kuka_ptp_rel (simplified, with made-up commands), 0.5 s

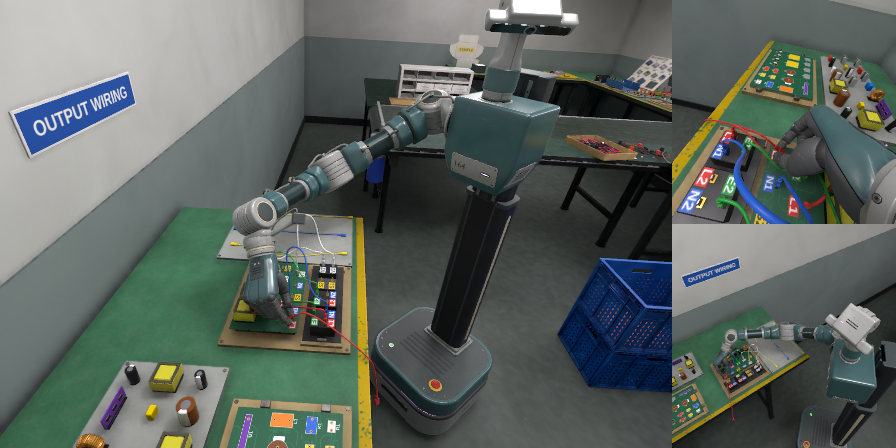R joints 61 19 -50 54 87 -65 -16, 670 3 854, -28 36 -89, 75 66 3, 0, tips 15 37 125, 16 57 125, 6 45 63, -10 43 56, -22 42 51. Torso joints 653. Base. Camera 942 457 1425, -55 -64 -54, -78 62 5

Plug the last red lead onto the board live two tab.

PTP_REL {A1 0.82, A2 3.61, A3 -6.33, A4 10.48, A5 -9.86, A6 5.70, A7 6.20}
